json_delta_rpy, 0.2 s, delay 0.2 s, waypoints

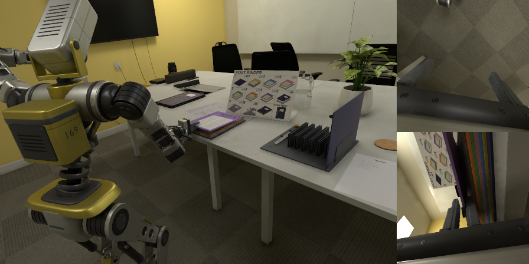R 641 -194 47, 89 -46 -7, -6 3 -100, 13. L 364 301 274, 0 0 -100, 0 100 0, 110. Base. Camera -517 -634 548, 86 32 -40, 31 -95 -10

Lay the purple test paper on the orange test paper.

{"right": {"position": {"x": -27.9, "y": 0.3, "z": -0.2}, "rotation": {"roll": -0.9, "pitch": -0.2, "yaw": 0.0}}, "left": {"position": {"x": -0.8, "y": 0.0, "z": 0.3}}}
